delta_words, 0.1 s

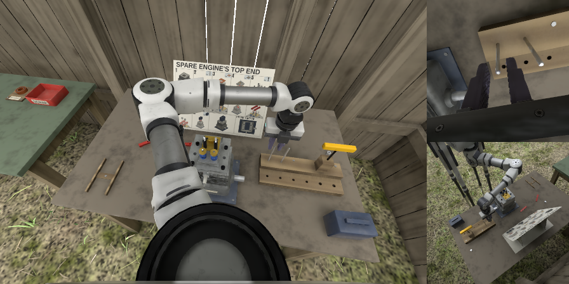R 222 551 380, 0 100 0, 99 0 -15, 22. Base. Head 0 54. Camera 695, 0 81 59, 100 0 0

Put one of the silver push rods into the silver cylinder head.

R down 12 tipaway 0 B500500500
